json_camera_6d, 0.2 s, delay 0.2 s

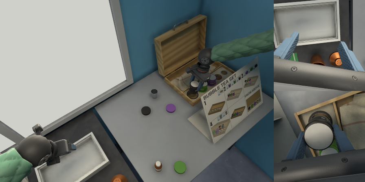R 343 -32 1060, -6 68 73, -47 -66 58, 53. L -295 239 710, -1 32 95, 95 -28 11, 81. Base. Camera 955, -10 -62 -78
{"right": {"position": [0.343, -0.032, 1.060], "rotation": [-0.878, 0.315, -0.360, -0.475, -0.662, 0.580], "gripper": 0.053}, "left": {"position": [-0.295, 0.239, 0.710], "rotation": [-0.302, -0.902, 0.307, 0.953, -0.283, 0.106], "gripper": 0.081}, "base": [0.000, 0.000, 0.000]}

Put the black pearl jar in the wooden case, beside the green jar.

{"right": {"position": [0.343, -0.026, 1.068], "rotation": [-0.878, 0.315, -0.360, -0.475, -0.662, 0.580], "gripper": 0.046}, "left": {"position": [-0.295, 0.239, 0.710], "rotation": [-0.302, -0.902, 0.307, 0.953, -0.284, 0.106], "gripper": 0.081}, "base": [0.000, 0.000, 0.000]}
